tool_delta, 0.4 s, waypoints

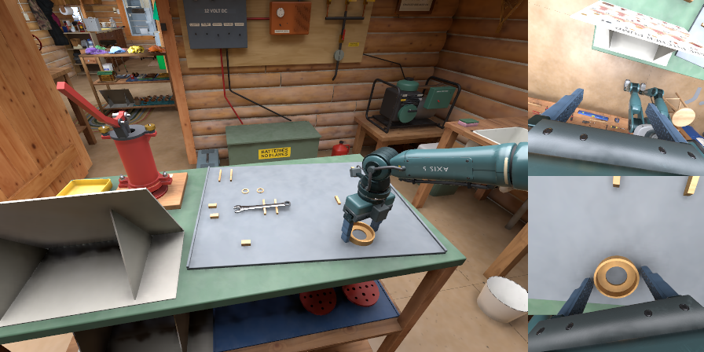R 254 481 443, 1 100 -1, 92 0 39, 86. L -443 110 145, 0 100 0, 98 0 20, 110. Base. Head -11 34. Camera 507, 0 57 82, 100 0 0

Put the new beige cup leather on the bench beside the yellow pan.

R500500501500500500478 L500500500 B500500500 E500500
